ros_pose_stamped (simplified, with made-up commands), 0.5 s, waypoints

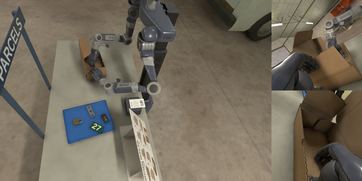R 420 -37 18, 0 0 -100, 41 91 0, 44, tips 15 17 125, 21 76 126, 4 77 125, -13 77 122, -27 79 109. L 409 192 116, 25 -55 -80, -33 72 -61, 48, tips 15 -15 124, 21 -77 126, 4 -79 125, -12 -79 122, -28 -81 109. Base. Camera 408 1045 1117, -22 -55 -80, -97 18 15
right_pose: {position: {x: 0.4197, y: -0.0371, z: 0.0176}, orientation: {x: 0.212, y: 0.977, z: 0.000, w: 0.002}}
right_gripper: {position: 0.0439}
right_thumb: {thumb_x: 0.0152, thumb_y: 0.0175, thumb_z: 0.1246}
right_index: {index_x: 0.0208, index_y: 0.0759, index_z: 0.1255}
right_middle: {middle_x: 0.0037, middle_y: 0.0768, middle_z: 0.1253}
right_ring: {ring_x: -0.0128, ring_y: 0.0766, ring_z: 0.1220}
right_little: {little_x: -0.0272, little_y: 0.0794, little_z: 0.1091}
left_pose: {position: {x: 0.4087, y: 0.1918, z: 0.1161}, orientation: {x: -0.201, y: 0.926, z: -0.313, w: 0.067}}
left_gripper: {position: 0.0476}
left_thumb: {thumb_x: 0.0152, thumb_y: -0.0154, thumb_z: 0.1240}
left_index: {index_x: 0.0213, index_y: -0.0774, index_z: 0.1259}
left_middle: {middle_x: 0.0042, middle_y: -0.0786, middle_z: 0.1254}
left_ring: {ring_x: -0.0123, ring_y: -0.0787, ring_z: 0.1217}
left_little: {little_x: -0.0276, little_y: -0.0812, little_z: 0.1092}
base: {forward: 0.0000, left: 0.0000, turn_left: 0.000}

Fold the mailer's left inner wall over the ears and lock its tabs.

right_pose: {position: {x: 0.4189, y: -0.0380, z: 0.0092}, orientation: {x: 0.212, y: 0.977, z: -0.001, w: -0.002}}
right_gripper: {position: 0.0466}
right_thumb: {thumb_x: 0.0142, thumb_y: 0.0155, thumb_z: 0.1246}
right_index: {index_x: 0.0202, index_y: 0.0789, index_z: 0.1253}
right_middle: {middle_x: 0.0040, middle_y: 0.0759, middle_z: 0.1254}
right_ring: {ring_x: -0.0128, ring_y: 0.0764, ring_z: 0.1220}
right_little: {little_x: -0.0273, little_y: 0.0800, little_z: 0.1092}
left_pose: {position: {x: 0.4259, y: 0.1464, z: 0.1142}, orientation: {x: -0.088, y: 0.943, z: -0.302, w: 0.108}}
left_gripper: {position: 0.0480}
left_thumb: {thumb_x: 0.0149, thumb_y: -0.0155, thumb_z: 0.1239}
left_index: {index_x: 0.0213, index_y: -0.0787, index_z: 0.1249}
left_middle: {middle_x: 0.0042, middle_y: -0.0782, middle_z: 0.1249}
left_ring: {ring_x: -0.0123, ring_y: -0.0791, ring_z: 0.1217}
left_little: {little_x: -0.0276, little_y: -0.0811, little_z: 0.1092}
